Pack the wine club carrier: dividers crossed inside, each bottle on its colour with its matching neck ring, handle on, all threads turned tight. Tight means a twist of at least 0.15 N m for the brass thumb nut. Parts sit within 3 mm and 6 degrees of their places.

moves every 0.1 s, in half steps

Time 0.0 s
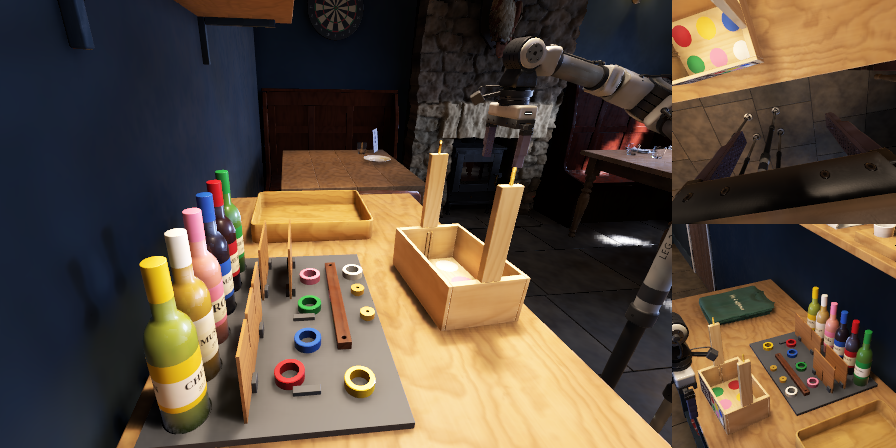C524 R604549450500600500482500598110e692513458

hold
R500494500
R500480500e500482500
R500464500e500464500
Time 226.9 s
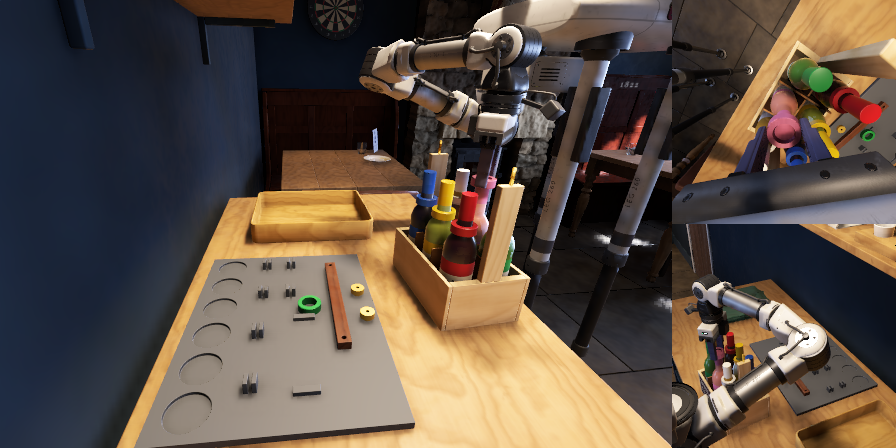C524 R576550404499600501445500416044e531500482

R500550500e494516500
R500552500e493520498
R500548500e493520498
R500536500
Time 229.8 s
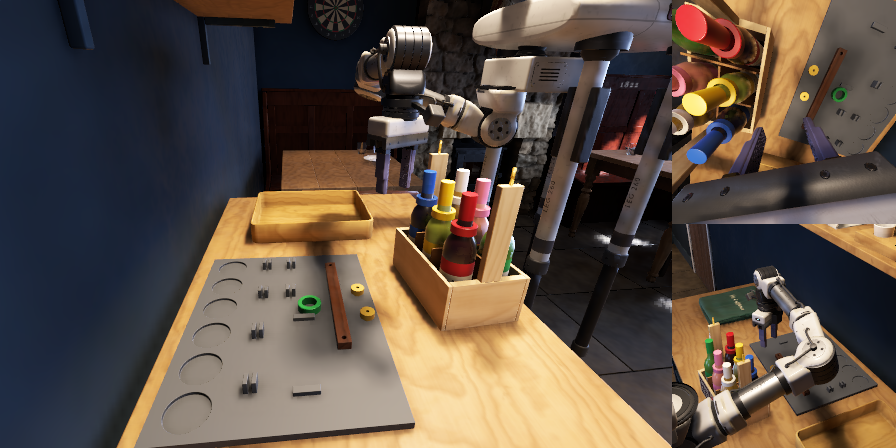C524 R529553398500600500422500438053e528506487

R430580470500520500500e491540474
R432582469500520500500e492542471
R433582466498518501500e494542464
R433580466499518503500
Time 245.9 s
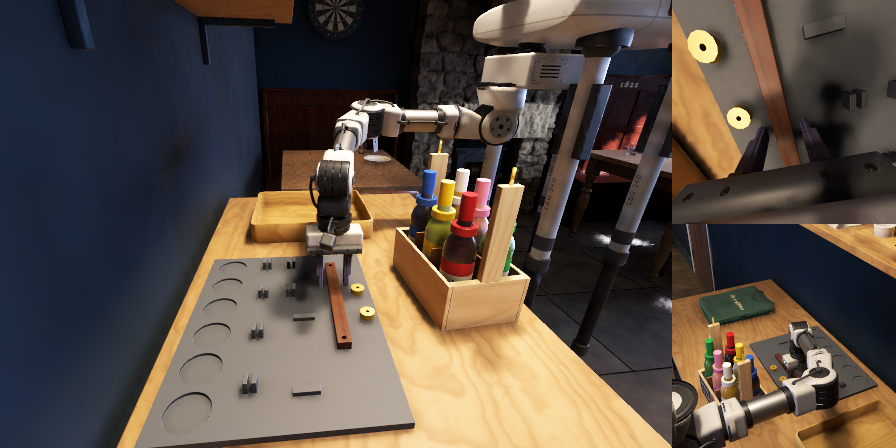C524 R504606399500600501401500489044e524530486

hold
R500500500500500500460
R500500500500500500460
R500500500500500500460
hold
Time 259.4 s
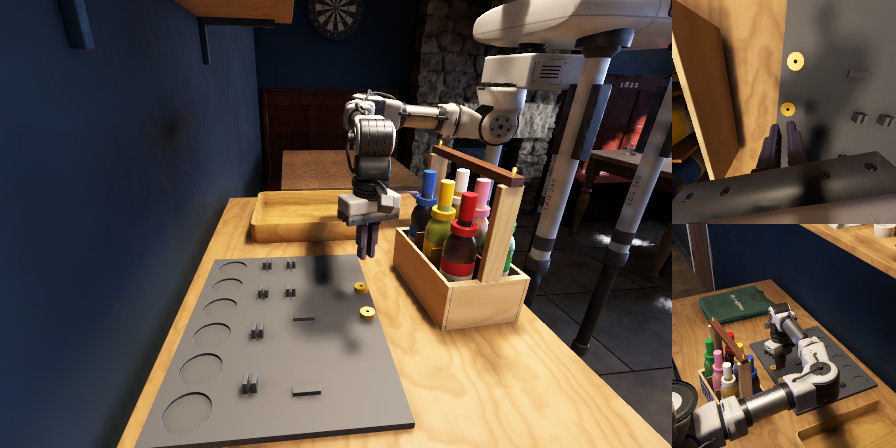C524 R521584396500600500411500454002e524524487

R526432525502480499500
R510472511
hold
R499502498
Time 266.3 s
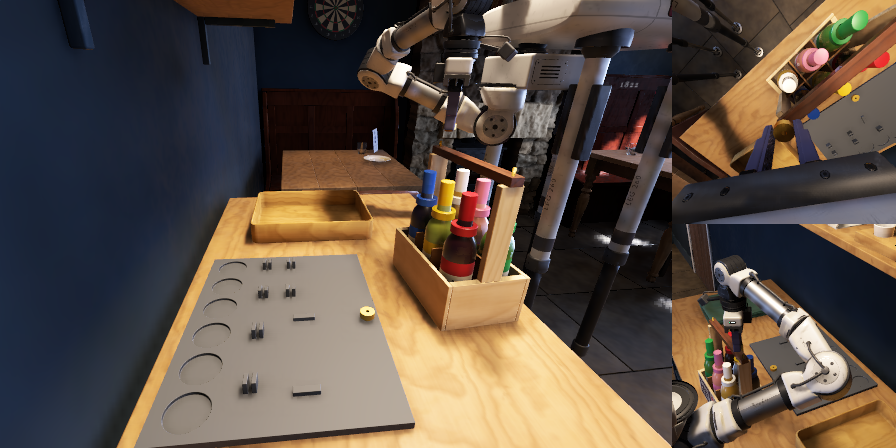C524 R564527430500600500470500405027e532498510

R481514507
R483520506499500498500
R491520503
R496514501
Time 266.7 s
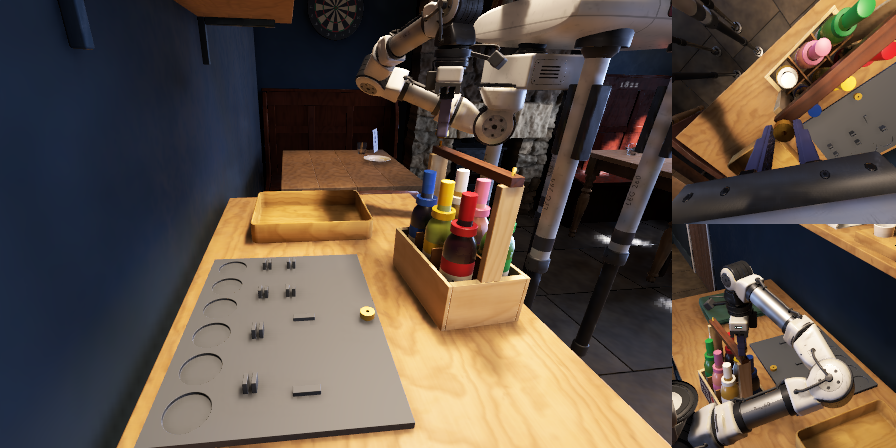C524 R560531431501600500470500405027e531502512

hold
R500500500
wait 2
R500502500
R500506500
R500510500
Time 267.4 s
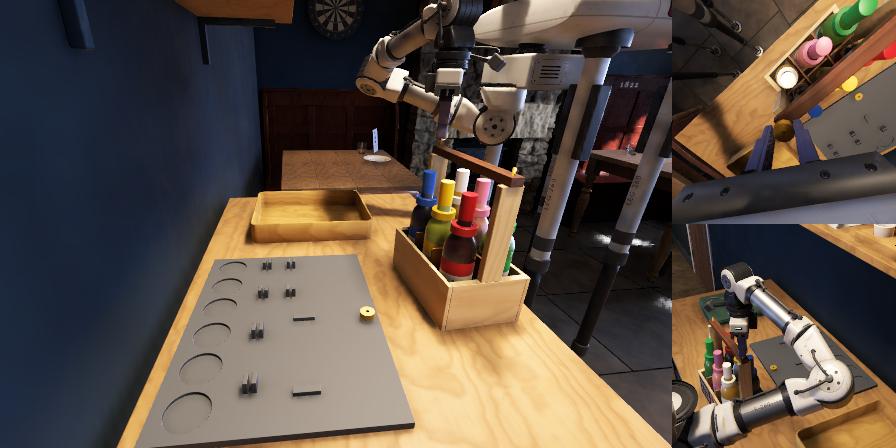C524 R560532431501600500470500405027e531503512

R500510500e501498504
R500510500
R500508500
R500508500
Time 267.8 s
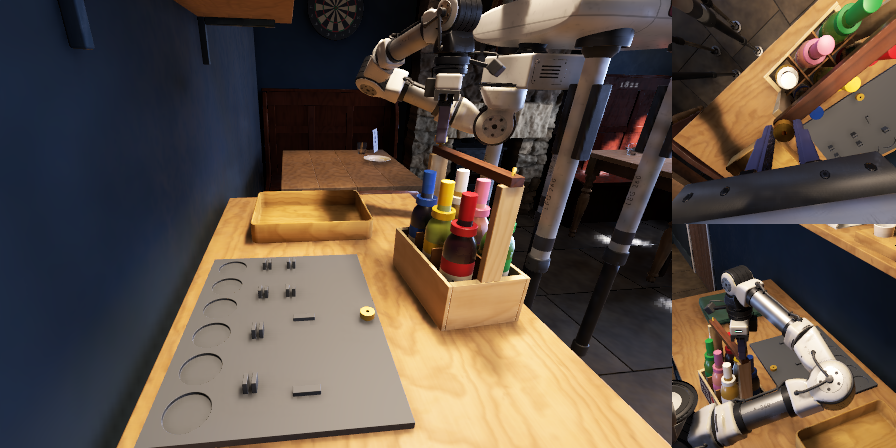C524 R560534431501600500470500405027e531503513

R500508500
R500498500
hold
hold
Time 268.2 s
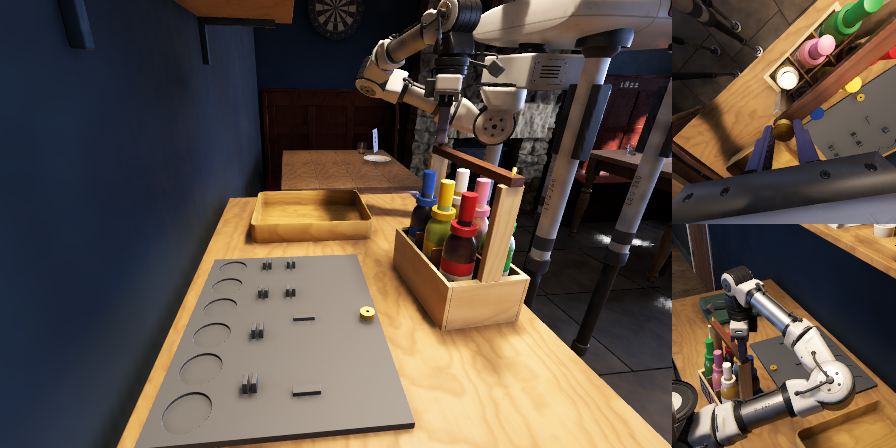C524 R561534431501600500470500405027e531503513

hold
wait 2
R500494500500524500500
R500494500500550500500
R500494500500578500500e526450520
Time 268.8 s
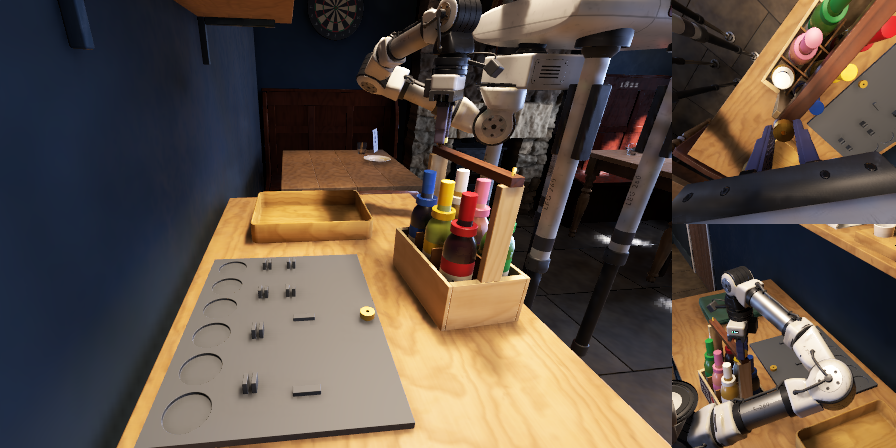C524 R561534431501600500448500414027e532501514

R500494500500600500500
R500496500500610500500e524456515
R500496500500612500500e510482505
R500496500502612499500e499500496
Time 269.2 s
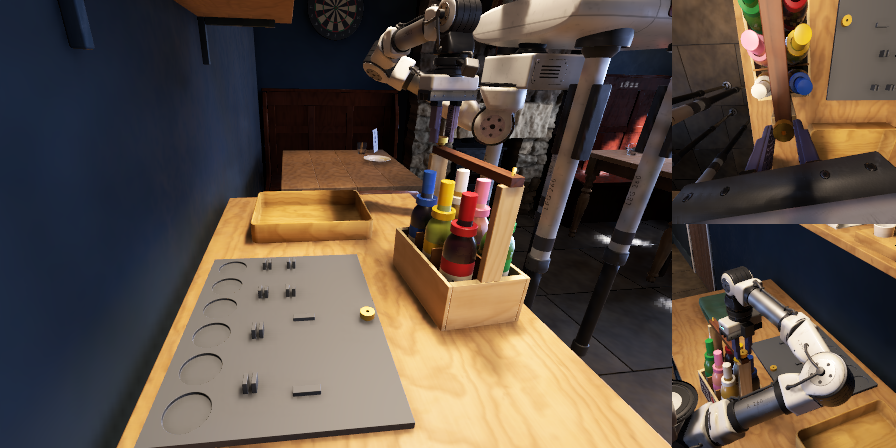C524 R561534431501600499403500476027e536493517

R500494500502614499500e499500496
R500496500500614500500e499498498
R500496500500612500500e499500498
R500496500500612500500e499500498
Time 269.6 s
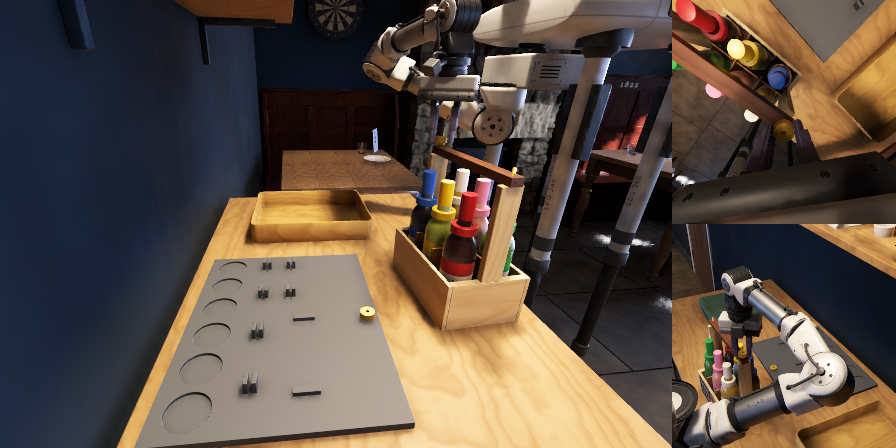C524 R561534431501600500416501554027e536493517

R500496500500614500500e502496499
R500496500500614500500e504492501
R500496500500612500500e502498499
R498496501500612500500e499500498
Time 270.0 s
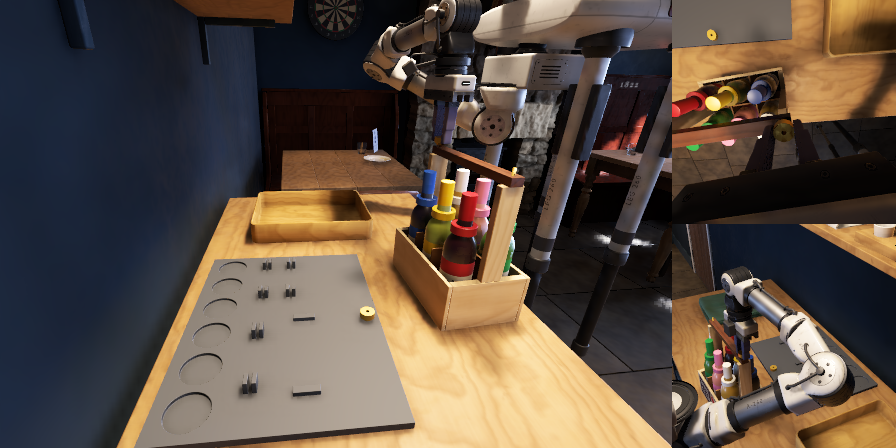C524 R561534431501600499482501598027e536493517

R498496501500612500500e502496499
R498496501500614500500e504490501
R498496501502610499500e507488502
R498496501502590499500e504490501
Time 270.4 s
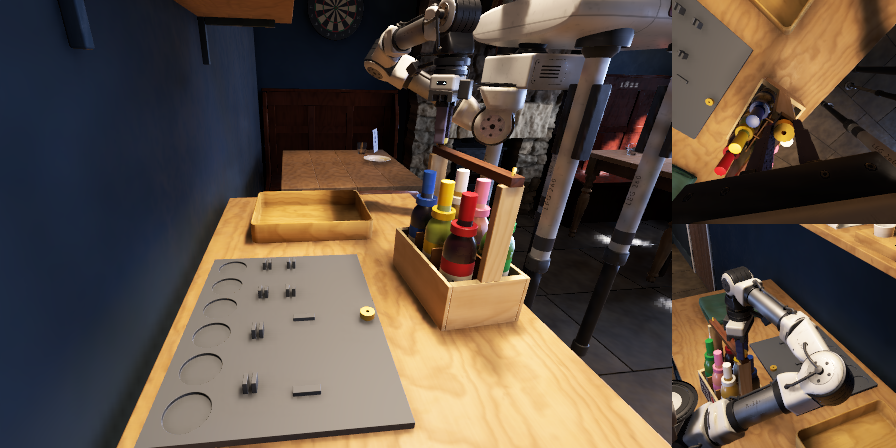C524 R561534431501600499550500587027e537492518

R498496501501566502510
R498496501501536502500
R498496501500514500500
hold
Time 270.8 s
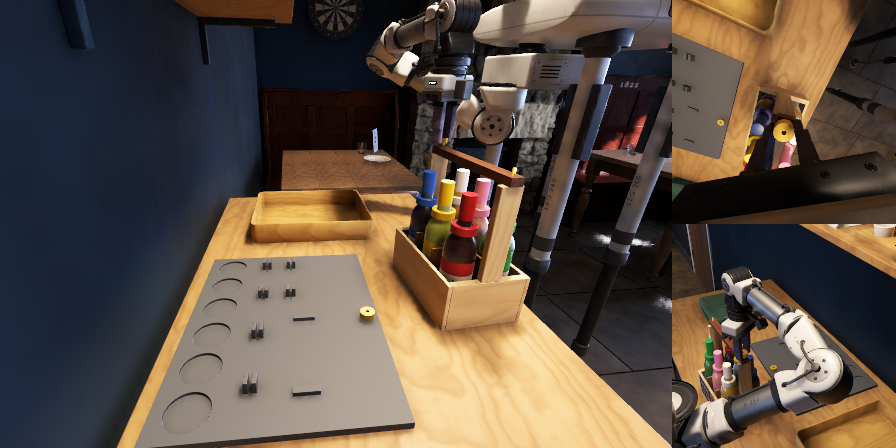C524 R561534431501600499575500567030e539490519

hold
hold
R502500499
hold
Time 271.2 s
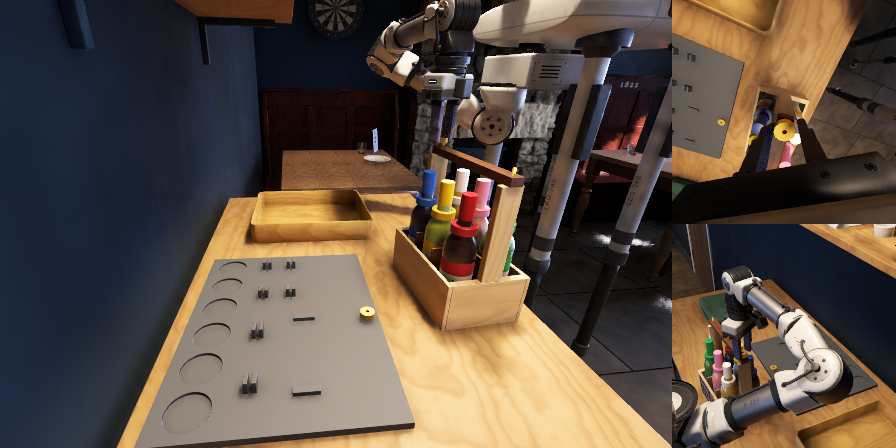C524 R560534431501600499574500567037e539489519

hold
hold
R500500500500478500500
R500500500500450500500
R500500500500422500500
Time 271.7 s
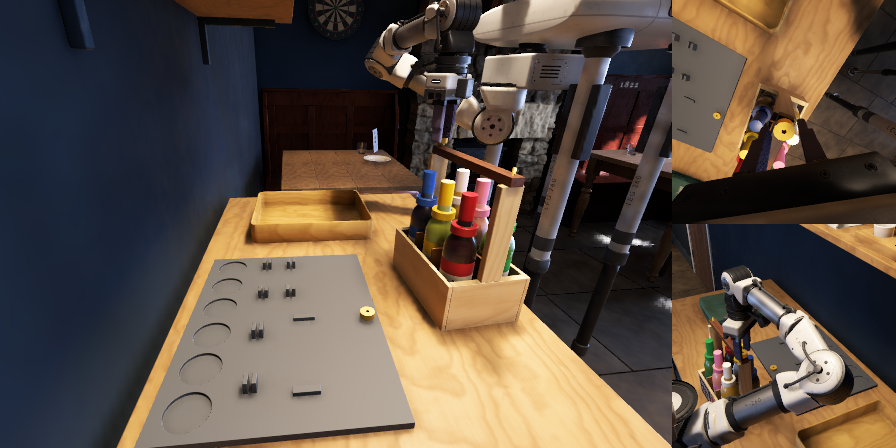C524 R561534431501600499562500578037e537492517

R500500500500402500500
R500500500500390500500e473546478
R500500500500388500500e487524488
R500500500500388500500e496506495
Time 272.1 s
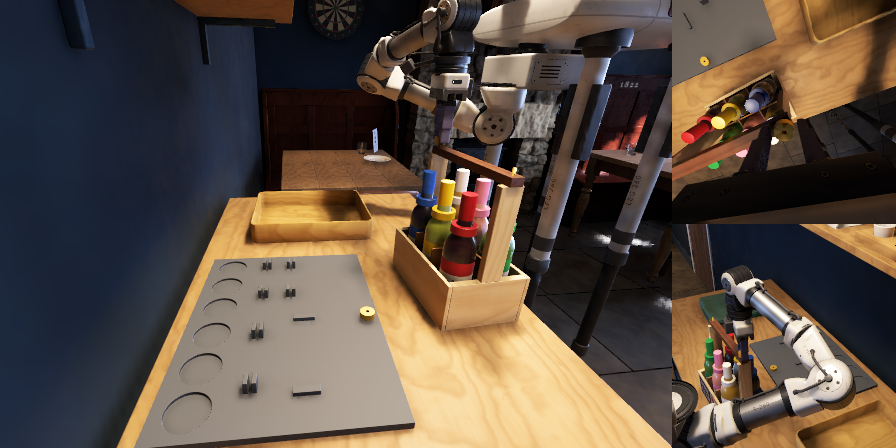C524 R560534431501600499492501600037e532501514

R500500500500388500500e502496499
R500500500500388500500e503494501
R500500500500388500500e500500500
R500500500500386500500e499502498
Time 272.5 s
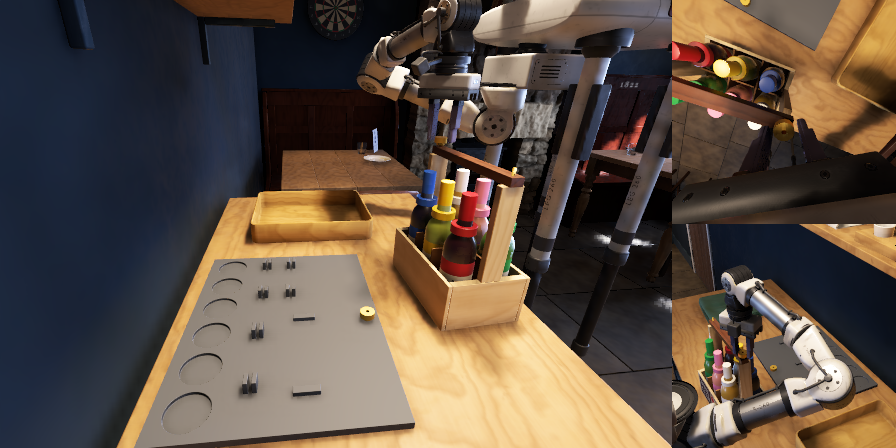C524 R560534431501600500422501563037e532501513

R500500500500386500500e500498500
R500500500500388500500e501494502
R500500500500388500500e499500498
R500500500500388500500e498504501
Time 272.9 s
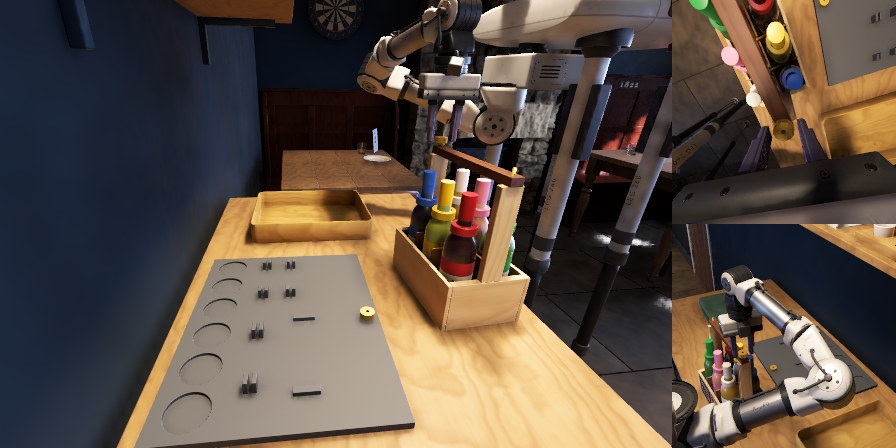C524 R560534431501600500401501486037e532501513

R500500500500388500500e501498502
R500500500500388500500e496506499
R500500500500388500500e495510498
R500500500500388500500e498502501
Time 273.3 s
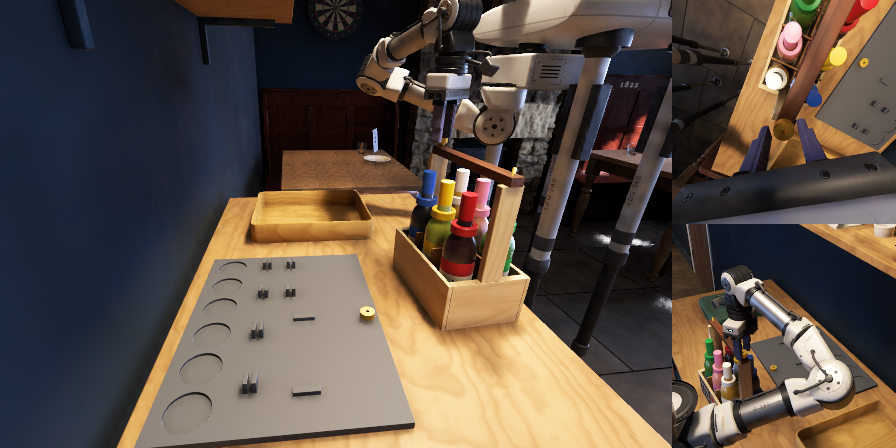C524 R560534431500600500442500419037e531502513

R500500500500388500500e501496504
R502500499500386500500e499500503
R500500500500386500500e498504501
R500500500499388498500e501498504
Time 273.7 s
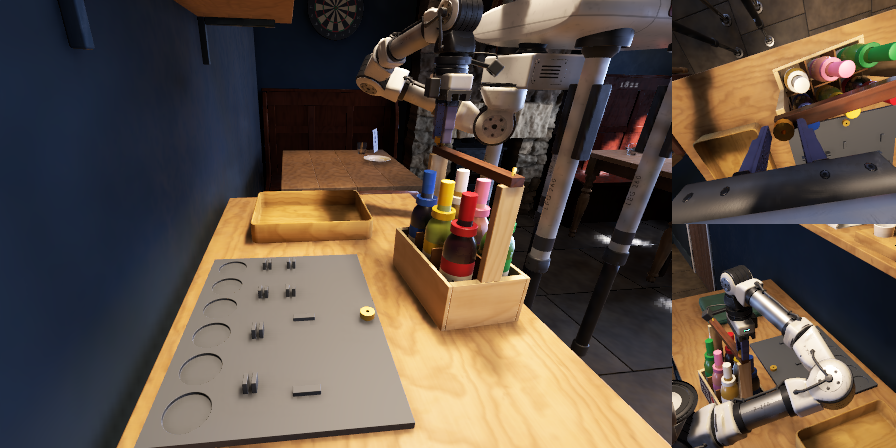C524 R561534431500600500519500402037e531502513

R500500500499388498500e502496506
R500500500500388500500e501498502
R500500500498388501500e499502498
R500500500500388500500e501498502
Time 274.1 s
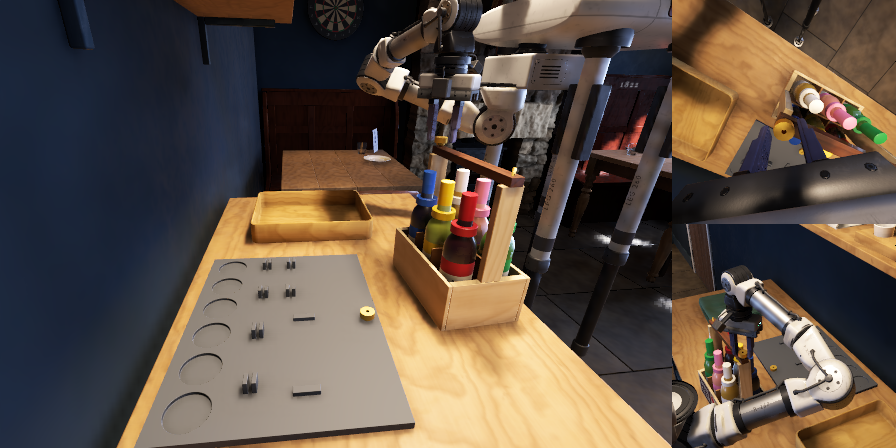C524 R561534431500600500584499446037e531502513

R500500500500390500500e494514494
R500500500500410500500
R500500500500434500500e485532482
R500500500500464500500
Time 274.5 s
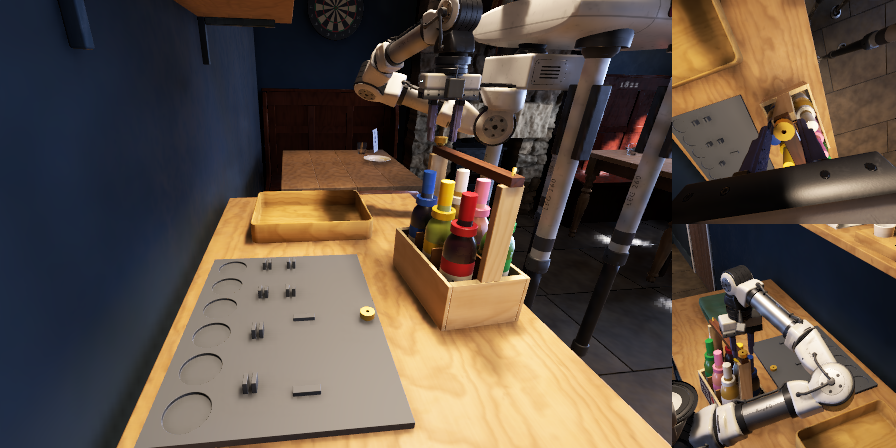C524 R560534431500600500600500509037e529507510

R500500500
hold
R500500500500502500463
hold
R500500500500500500500
